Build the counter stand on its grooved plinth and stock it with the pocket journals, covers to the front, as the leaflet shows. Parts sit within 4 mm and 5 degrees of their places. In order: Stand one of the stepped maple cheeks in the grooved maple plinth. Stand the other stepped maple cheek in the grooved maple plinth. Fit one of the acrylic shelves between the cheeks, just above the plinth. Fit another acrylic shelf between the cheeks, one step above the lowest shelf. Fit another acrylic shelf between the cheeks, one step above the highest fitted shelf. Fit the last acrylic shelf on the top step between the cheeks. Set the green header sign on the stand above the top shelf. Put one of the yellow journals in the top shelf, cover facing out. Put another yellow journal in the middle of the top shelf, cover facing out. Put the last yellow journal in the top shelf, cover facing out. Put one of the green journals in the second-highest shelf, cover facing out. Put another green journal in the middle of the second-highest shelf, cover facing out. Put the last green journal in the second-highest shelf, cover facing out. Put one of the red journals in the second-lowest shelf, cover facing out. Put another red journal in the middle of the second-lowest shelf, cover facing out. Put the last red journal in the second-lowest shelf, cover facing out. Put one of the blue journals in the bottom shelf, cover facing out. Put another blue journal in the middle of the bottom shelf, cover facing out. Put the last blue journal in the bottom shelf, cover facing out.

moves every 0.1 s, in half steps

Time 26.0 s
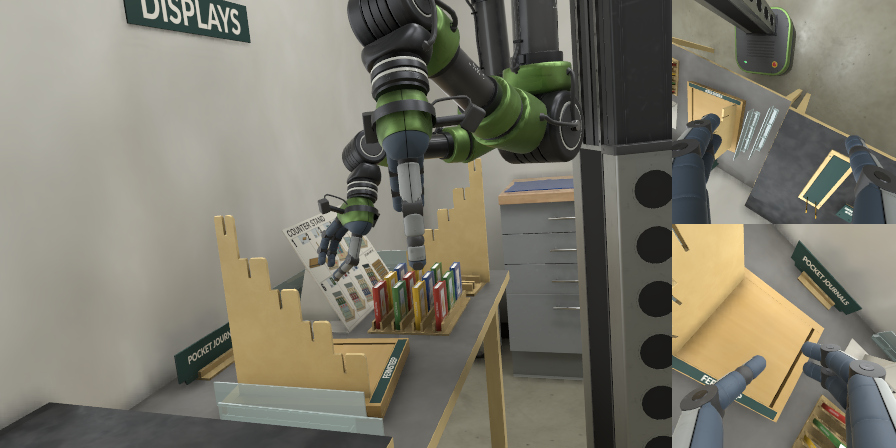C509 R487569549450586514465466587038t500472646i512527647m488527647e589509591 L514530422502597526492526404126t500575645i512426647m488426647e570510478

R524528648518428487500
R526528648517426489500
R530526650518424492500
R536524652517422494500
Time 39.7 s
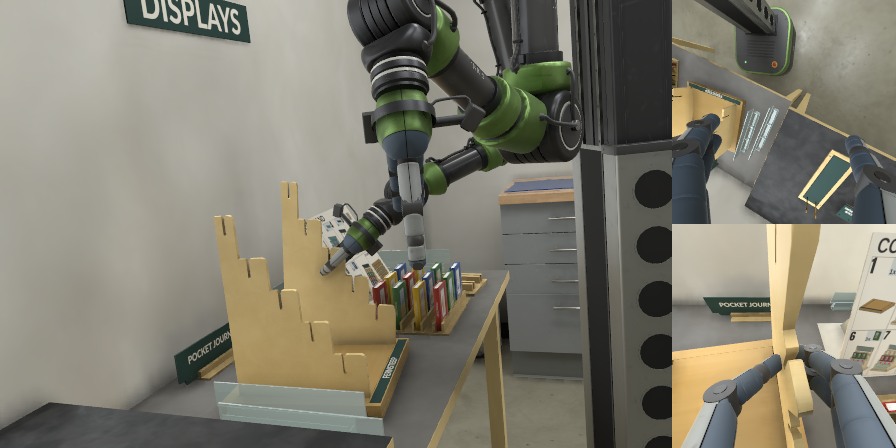C509 R483576573431562538539487591003t500491645i512511647m488511646e603506597 L514530422502597526492526404126t500575645i512426647m488426647e570510478

hold
hold
hold
hold
hold
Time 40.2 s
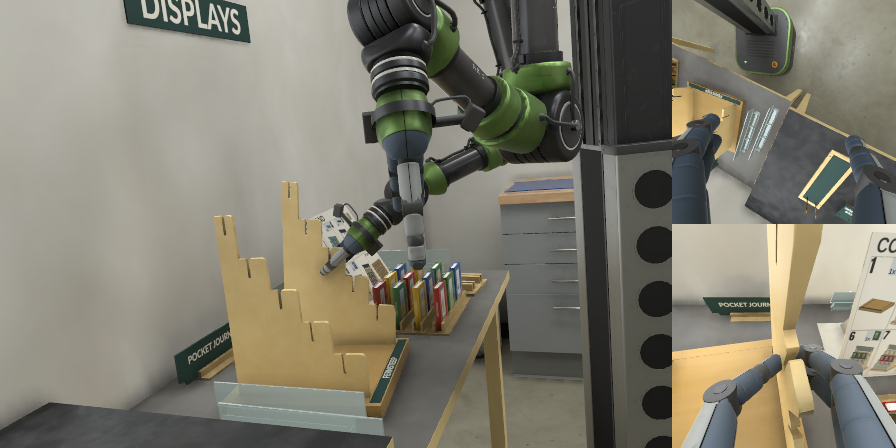C509 R483576573431562538539488591003t500491645i512511647m488511646e604506597 L514530422502597526492526404126t500575645i512426647m488426647e570510478

hold
R496502505500500496500
R489508507499500491500
R485512507496500488500
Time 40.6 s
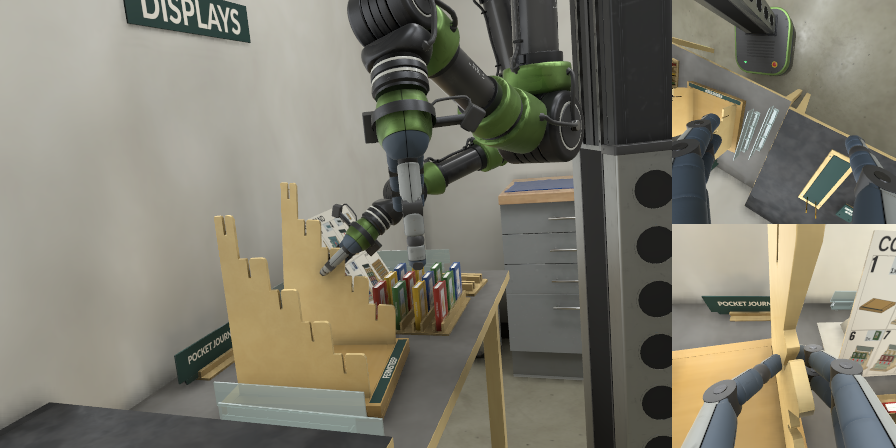C509 R483576574432563538539487591003t500491645i512511647m488511646e603507596 L514530422502597526492526404126t500575645i512426647m488426647e570510478

R481514506496500488500t500524488i500472484
R483518506496500488500
R487522506
R492516504
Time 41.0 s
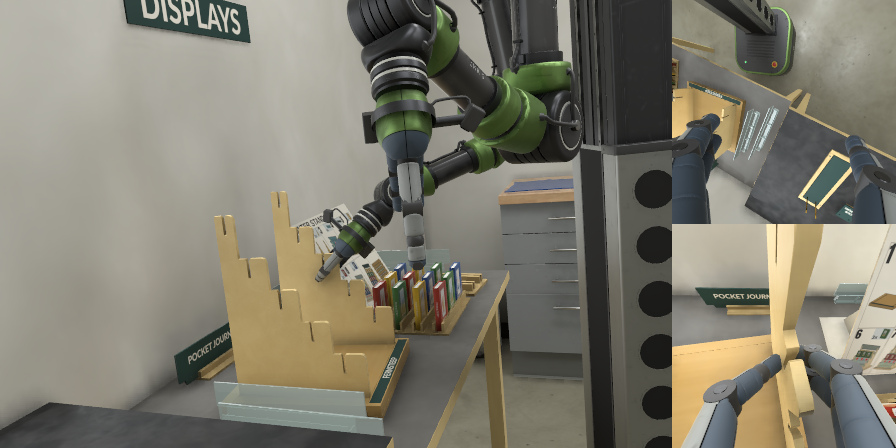C509 R480580574436568536538487592003t500491645i512511647m488511646e599508593 L514530422502597526492526404126t500575645i512426647m488426647e570510478

hold
hold
hold
Rt500522489i500474485m500478488
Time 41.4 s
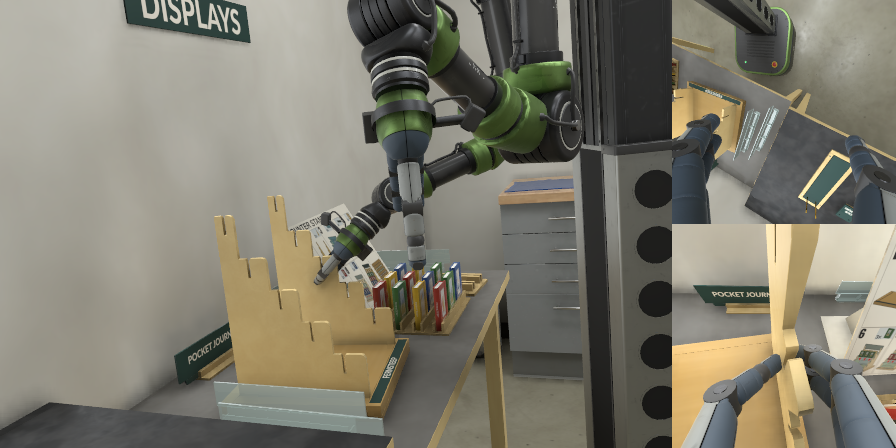C509 R479581574437568536537487592003t500491645i512511647m488511646e598508593 L514530422502597526492526404126t500575645i512426647m488426647e570510478

Rt500516494i500479489m500482491
Rt500511496i500483492m500487494
Rt500509497i500486493m500490495
Rt500508497i500489495m500492496
Rt500507498i500490496m500494498
Rt500506498i500492496m500495498
Rt500505498i500492497m500496498
Rt500499500i500501500m500501500
hold
Rt500499500i500501500m500501500
Rt500499500i500501500m500501500
Ri500501500
R502500501t500499500i500501500m500501500
Ri500501500
Rt500499500m500501500
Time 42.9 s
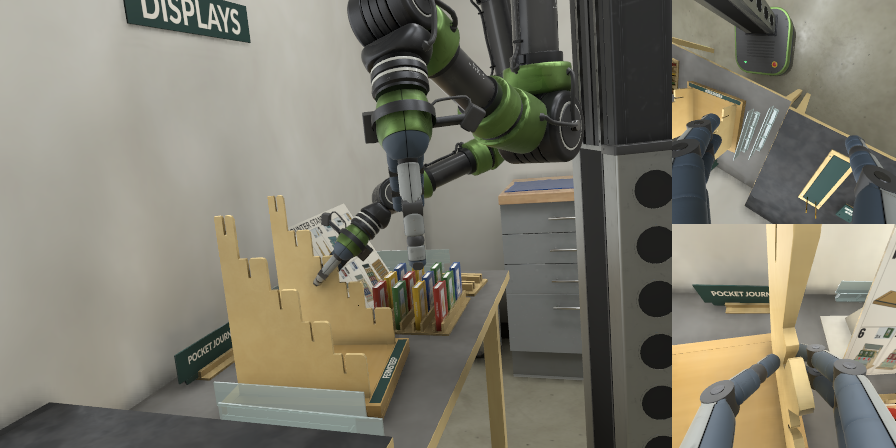C509 R479581575437568536538486592011t500487646i512515648m488514647e598508593 L514530422502597526492526404126t500575645i512426647m488426647e570510478

Ri500501500
Rt500499500m500501500
Ri500501500
Rt500499500m500501500
Ri500501500
Rt500499500m500501500
Ri500501500
Rt500497499i500501499m500501500
Rt500492499i500505499m500506500
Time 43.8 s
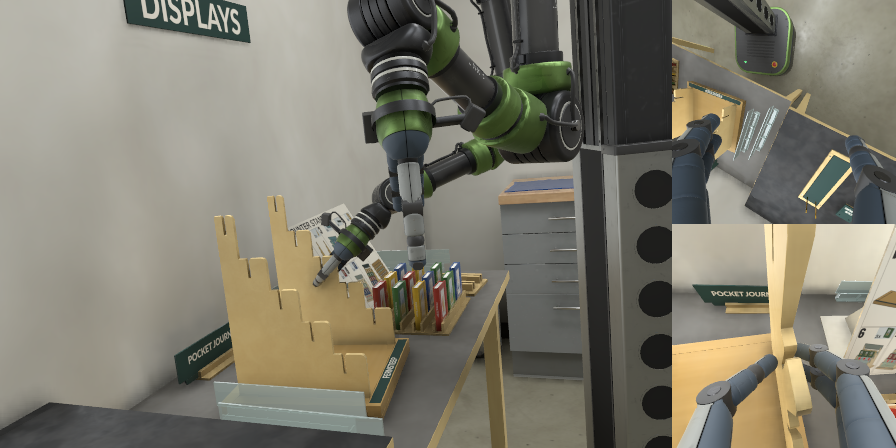C509 R479581575437568536538486592016t500484646i512516647m488516647e598508593 L514530422502597526492526404126t500575645i512426647m488426647e570510478

Ri500505499
Rm500504500
hold
hold
R504496501
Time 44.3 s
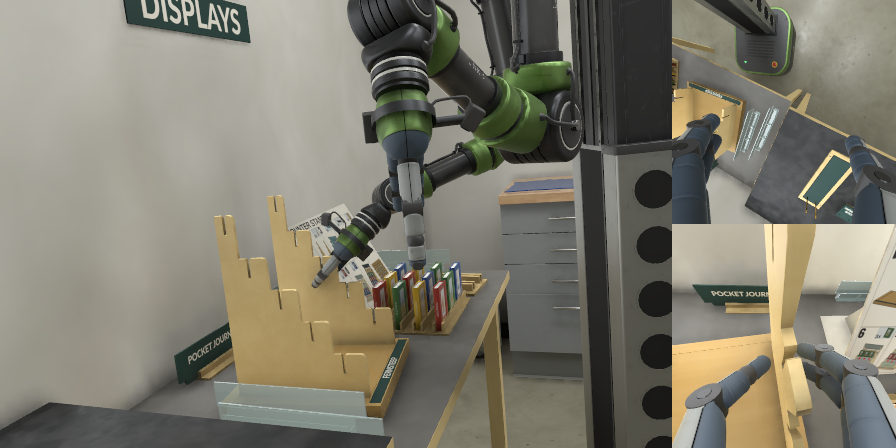C509 R479581575437568536538486592027t500477645i512521647m488521647e598508593 L514530422502597526492526404126t500575645i512426647m488426647e570510478

R515484495
R529468485
R545452476
R556442470500498500500
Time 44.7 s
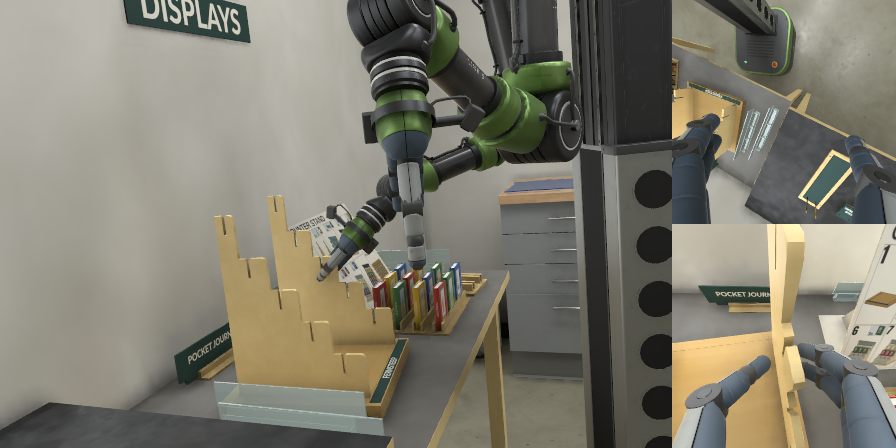C509 R484576572437568536537486592027t500477645i512521647m488521647e601507595 L514530422502597526492526404126t500575645i512426647m488426647e570510478

R561438467501494496500
R564438466505484493500
R565452462511464487500
R567468459516444480500
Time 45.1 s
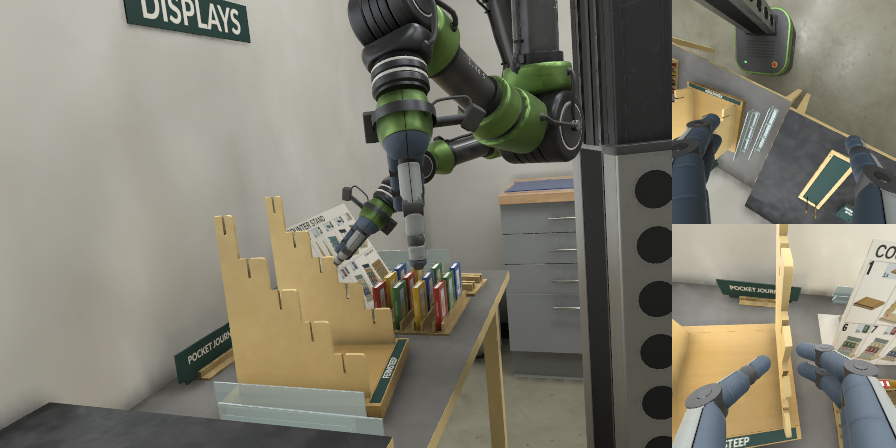C509 R494567567436570532526482595027t500477645i512521647m488521647e609504601 L514530422502597526492526404126t500575645i512426647m488426647e570510478

R565486456513426475500
R564498453509416471500
R562508453503412469500
R560512452498410470500
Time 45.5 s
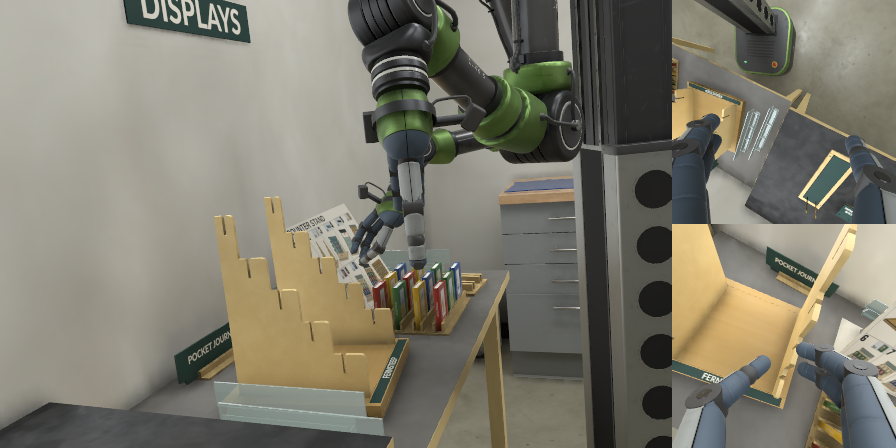C509 R504568559439579509481475595027t500477645i512521647m488521647e614502601 L514530422502597526492526404126t500575645i512426647m488426647e570510478

R560514452497410469500
R559516451497410469500
R556516452498412470500
R553516454498416471500
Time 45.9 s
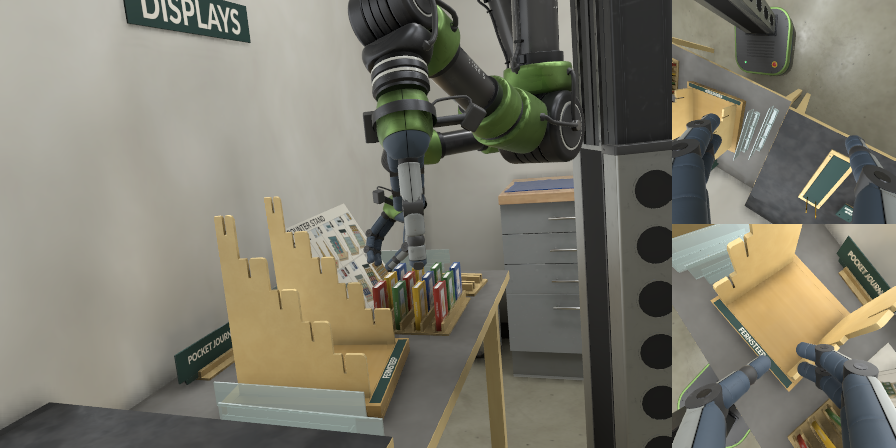C509 R513570551455588482436482574027t500477645i512521647m488521647e611504595 L514530422502597526492526404126t500575645i512426647m488426647e570510478

R544512461499428474500
R535510470499444478500
R523506483501464485500
hold
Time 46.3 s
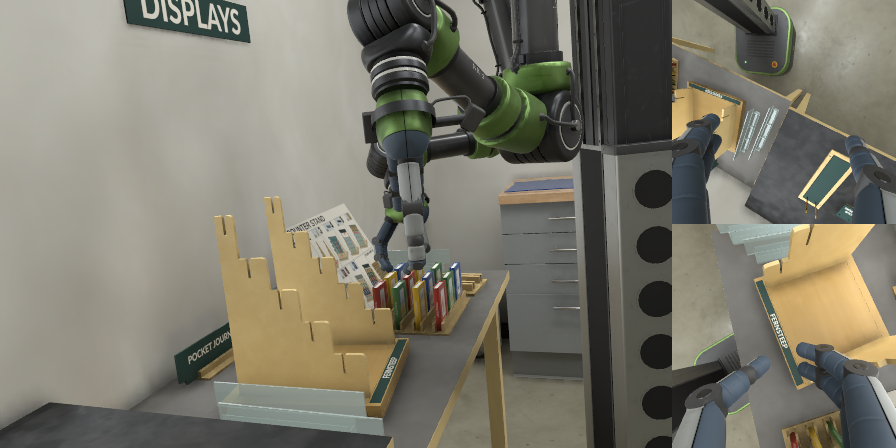C509 R519572546472591471415490552027t500477645i512521647m488521647e603507594 L514530422502597526492526404126t500575645i512426647m488426647e570510478

hold
hold
hold
B500501501
B503505510
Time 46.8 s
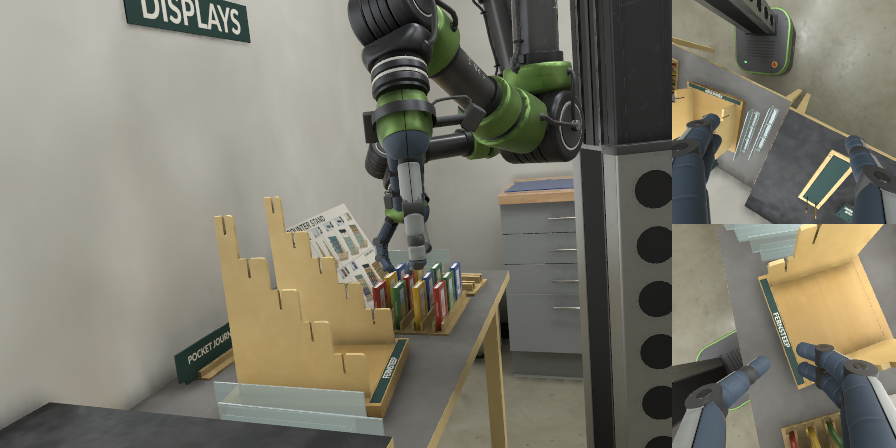C509 R520572546473592471414491551027t500477645i512521647m488521647e602507593 L515530422502597526492526404126t500575645i512426647m488426647e570510478

B507514526
B510524544
B513532557
B515535563
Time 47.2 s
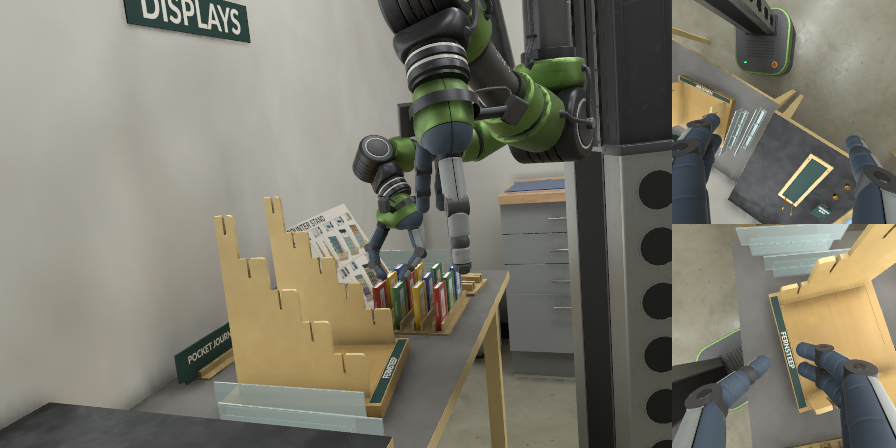C509 R514572530477592467409491540027t500477645i512521647m488521647e590507585 L523530406499597526503526403126t500575645i512426647m488426647e572510467

B515535563
B512531556
B509523543
B505513525
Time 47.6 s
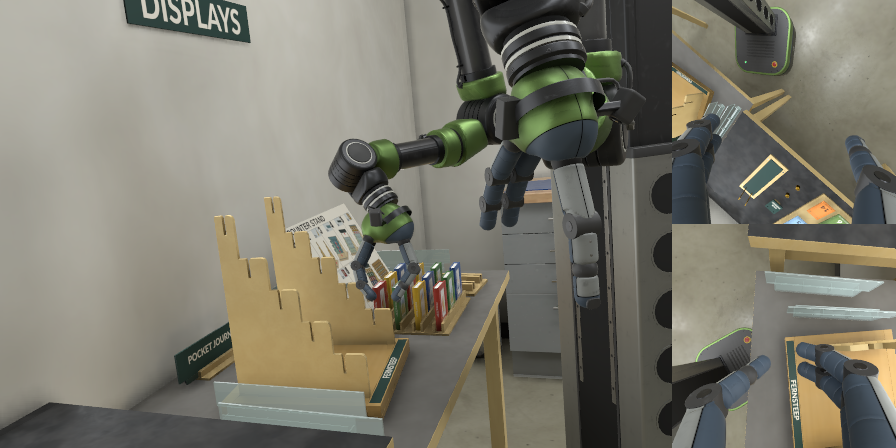C509 R509572501482592465404491525027t500477645i512521647m488521647e575507571 L538531380495596526519527406126t500575645i512426647m488426647e577510451

R504498512497500501500
hold
hold
hold
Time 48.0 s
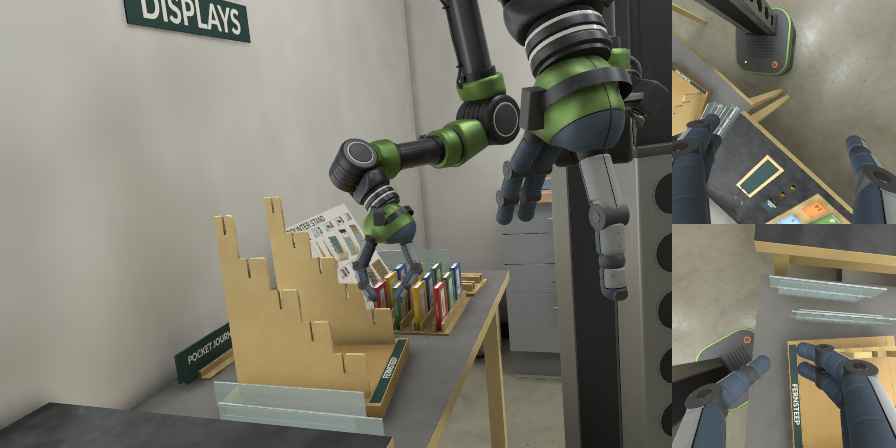C509 R509572501482592464403491524027t500477645i512521647m488521647e574507570 L541530381494597525520526406126t500575645i512426647m488426647e578510450

hold
hold
hold
hold
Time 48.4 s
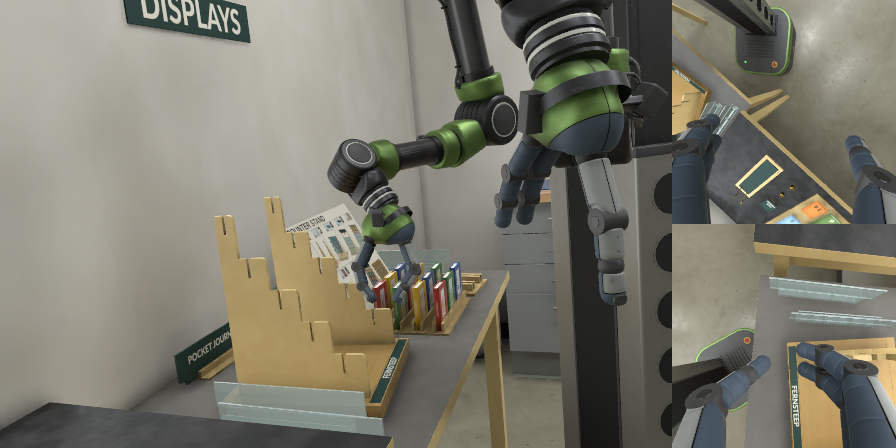C509 R509572500483592464403491523027t500477645i512521647m488521647e574507570 L540531379494596526520526406126t500575645i512426647m488426647e577510450

hold
hold
hold
hold
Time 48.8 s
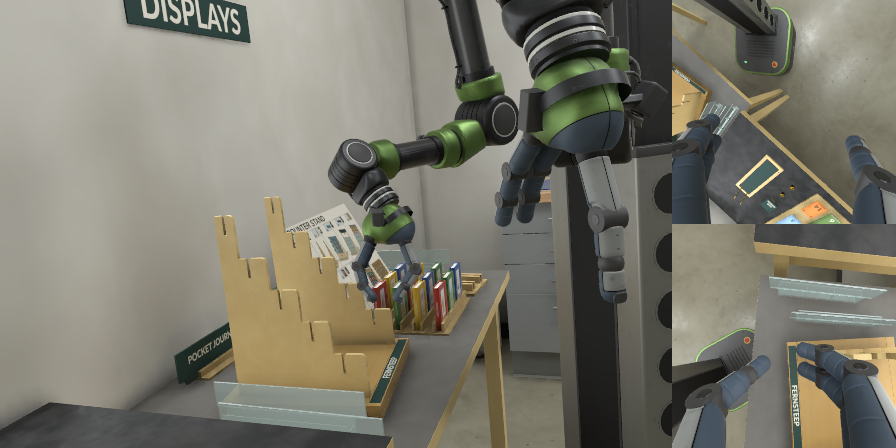C509 R509572500483592464403491524027t500477645i512521647m488521647e574507570 L540530380494597525520526406126t500575645i512426647m488426647e577510450

hold
hold
R502508501e500508500 L502508501e500508500
R501524503e500524500 L501524503e500524500
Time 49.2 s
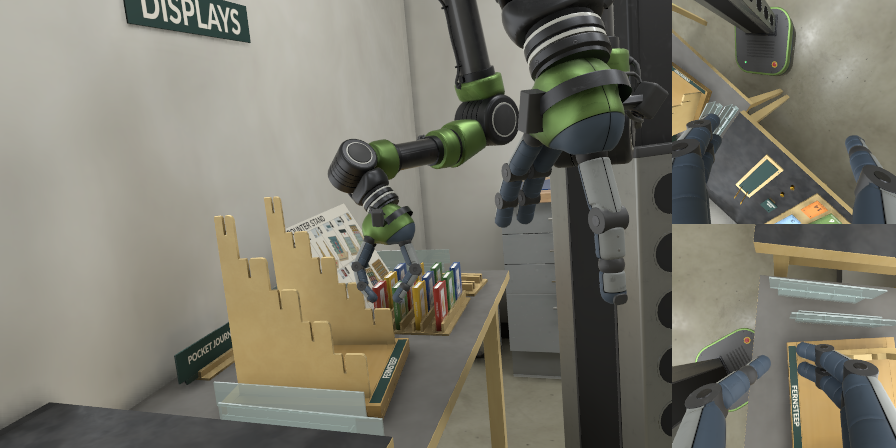C509 R509572500483592464403491524027t500477645i512521647m488521647e574507570 L540531380494597525520526406126t500575645i512426647m488426647e577510450

R501544503e500542500 L501542503e501540503
R501558503e498552499 L501558503e501552503
R502566501e498556499 L502564501e502556505
R502562501e498556499 L502562501e501556503
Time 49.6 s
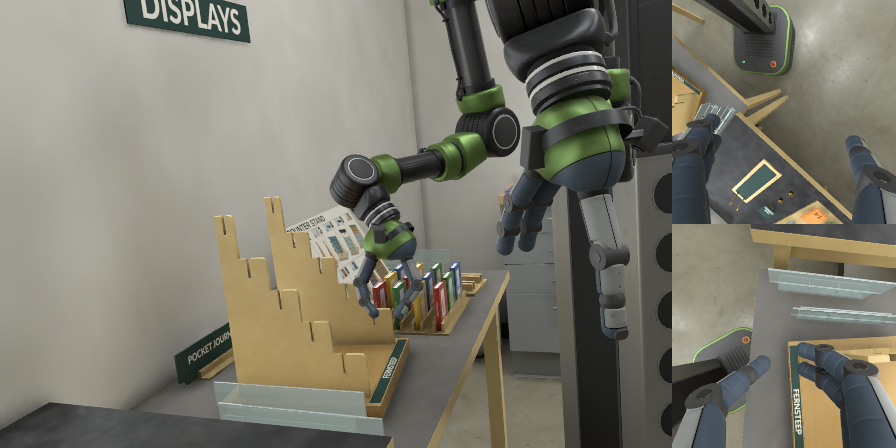C509 R509579500483592464403491524027t500477645i512521647m488521647e574514570 L540537380494597525520526406126t500575645i512426647m488426647e578517451

R502550501e500556500 L502550501e499556497
R502532501e502546501 L501532503e498546495
hold
hold
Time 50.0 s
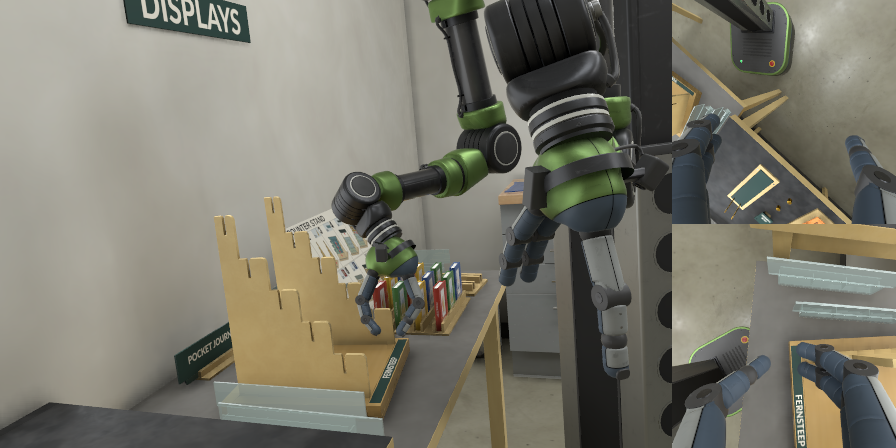C509 R509587500483592464403491523027t500477645i512521647m488521647e574522570 L540545380494597525520526406126t500575645i512426647m488426647e577525450

L502500501
hold
hold
R482504496503490503500
R462510488507476509500
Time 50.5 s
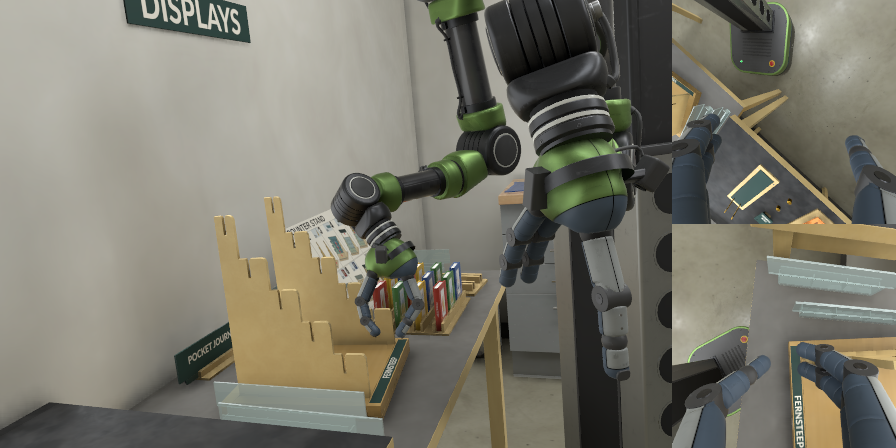C509 R508587500483592464403490521027t500477645i512521647m488521647e573522569 L540545380494597525520526406126t500575645i512426647m488426647e577525450

R436520476515458518500
R417528465518444526500
R399528461524436534500
R389522461527432538500
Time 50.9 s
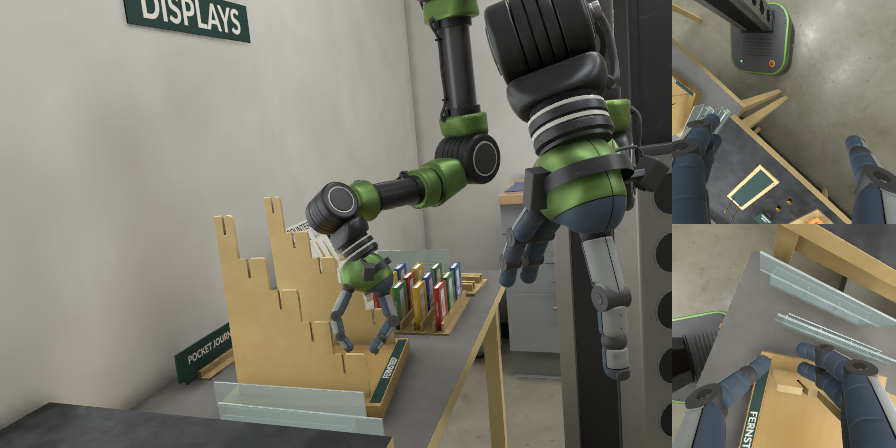C509 R494592495479592468404475491027t500477645i512521647m488521647e561525562 L540545380494597525520526406126t500575645i512426647m488426647e577525450

R386514462532432540500
R391510462537432539500
R405510456541430534500
R416512456541428528500
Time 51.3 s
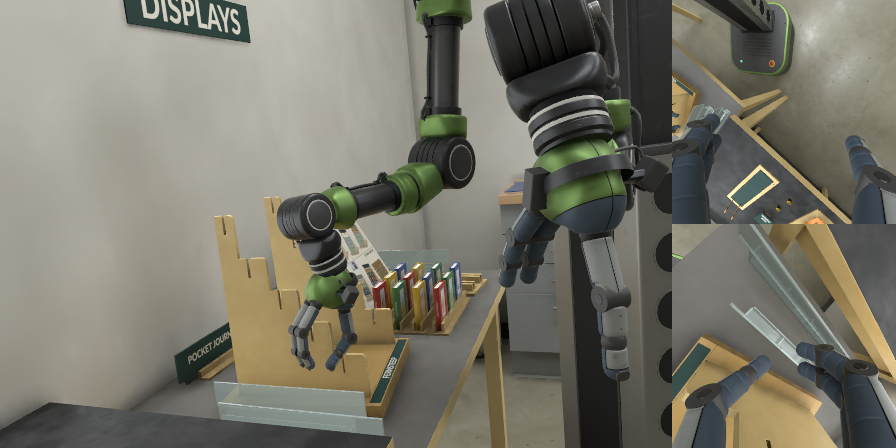C509 R477594488471593476421463450027t500477645i512521647m488521647e546524550 L540545380494597525520526406126t500575645i512426647m488426647e577525450

R425510472541426515500
R429506497540426502500
R439504526536432483500
R448506547533440469500
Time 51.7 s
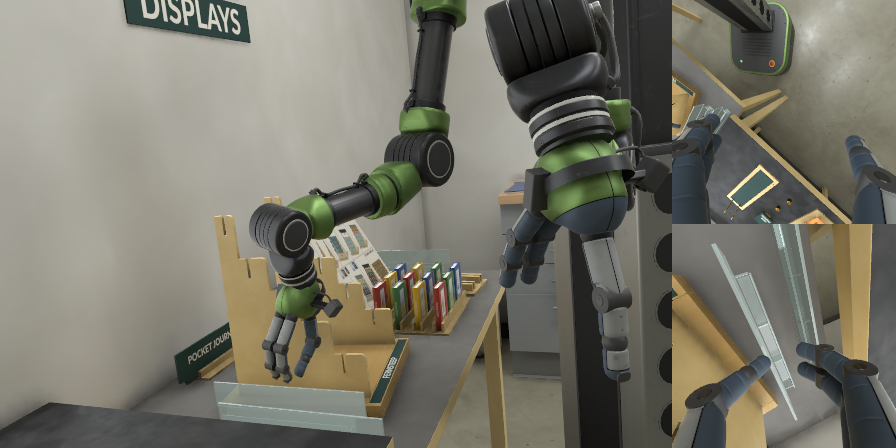C509 R466596488479597486448477418027t500477645i512521647m488521647e534521539 L540545380494597526520526406126t500575645i512426647m488426647e577525450

R464512546528454464500
R479514535523468468500
R491510518515482478500
hold
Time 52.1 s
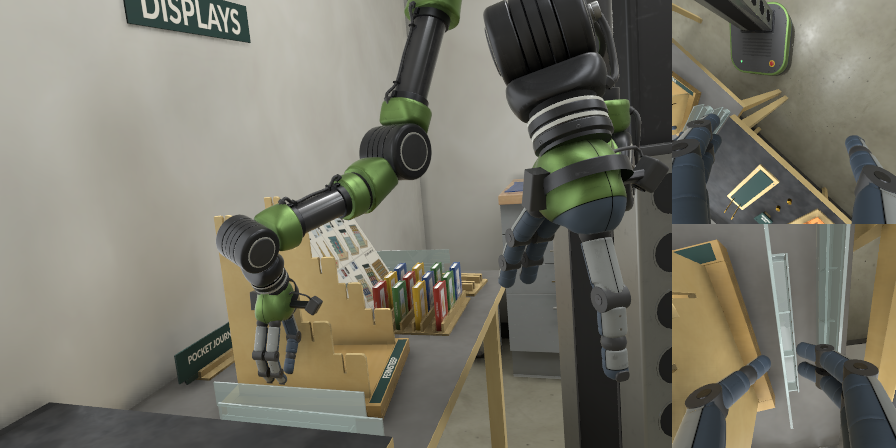C509 R463598493497600495461494408027t500477645i512521647m488521647e522516532 L540545380494597525520526406126t500575645i512426647m488426647e577525450

hold
hold
hold
R501500503
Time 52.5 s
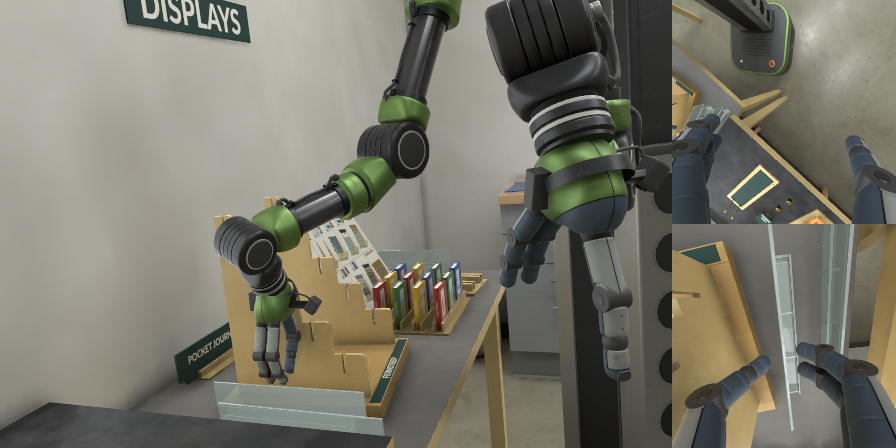C509 R463598493498600496462496408027t500477645i512521647m488521647e521515531 L540545380494597526520526406126t500575645i512426647m488426647e577525450

R501504503t500504500i500495500m500495500
R501518503500498500500t500505500
R504534501t500505500i500495500m500495500
R504554501t500505500i500495500m500494500
